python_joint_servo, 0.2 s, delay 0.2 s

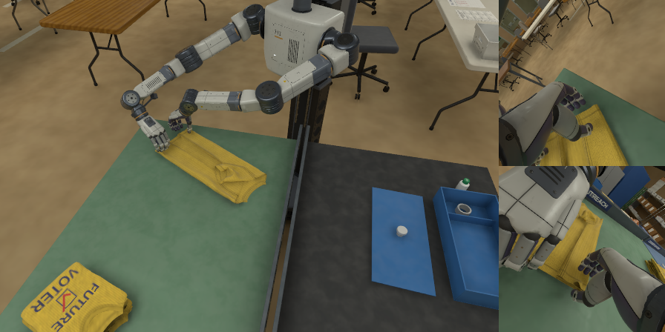R joints 65 27 -58 31 104 -85 -99, 649 -261 832, 0 8 -100, -5 100 8, 41, tips 15 18 125, 21 74 125, 4 74 125, -13 75 122, -27 77 109. L joints 69 -17 -89 46 86 -50 -30, 512 -268 833, 0 4 -100, -6 100 4, 41, tips 15 -19 124, 21 -74 125, 4 -74 125, -12 -75 122, -28 -77 110. Torso joints 703. Camera 1187 727 1769, -52 -46 -71, -66 75 0
right.servo_j([1.133, 0.465, -1.017, 0.533, 1.810, -1.482, -1.722])
right.gripper.move(0.041)
right.move_thumb(0.015, 0.018, 0.125)
right.move_index(0.021, 0.074, 0.125)
right.move_middle(0.004, 0.074, 0.125)
right.move_ring(-0.013, 0.075, 0.122)
right.move_little(-0.027, 0.077, 0.109)
left.servo_j([1.198, -0.303, -1.551, 0.795, 1.506, -0.870, -0.515])
left.gripper.move(0.041)
left.move_thumb(0.015, -0.019, 0.124)
left.move_index(0.021, -0.074, 0.125)
left.move_middle(0.004, -0.074, 0.125)
left.move_ring(-0.012, -0.075, 0.122)
left.move_little(-0.028, -0.077, 0.110)
torso.move(0.703)

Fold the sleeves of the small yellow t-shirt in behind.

right.servo_j([1.131, 0.426, -1.014, 0.447, 1.802, -1.477, -1.780])
right.move_thumb(0.015, 0.018, 0.124)
left.servo_j([1.167, -0.322, -1.549, 0.745, 1.504, -0.855, -0.556])
left.gripper.move(0.040)
left.move_little(-0.027, -0.077, 0.110)
